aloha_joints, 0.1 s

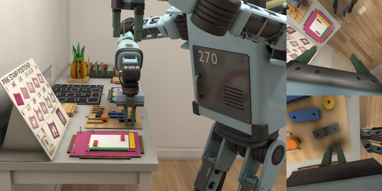R joints 71 79 -102 136 54 -67 4, 232 -336 843, 0 0 -100, -87 50 0, 17. L joints 112 0 -68 76 95 -114 79, 430 -43 1228, 0 0 -100, 0 100 0, 110. Torso joints 499. Base. Camera 978 879 1325, -54 -81 -25, -84 55 4
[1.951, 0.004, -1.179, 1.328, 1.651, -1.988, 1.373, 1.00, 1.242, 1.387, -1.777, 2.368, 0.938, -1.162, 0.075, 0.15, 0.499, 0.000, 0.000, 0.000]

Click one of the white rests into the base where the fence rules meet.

[1.951, 0.004, -1.179, 1.328, 1.651, -1.988, 1.373, 1.00, 1.262, 1.385, -1.756, 2.393, 0.967, -1.197, 0.083, 0.00, 0.499, 0.000, 0.000, 0.000]
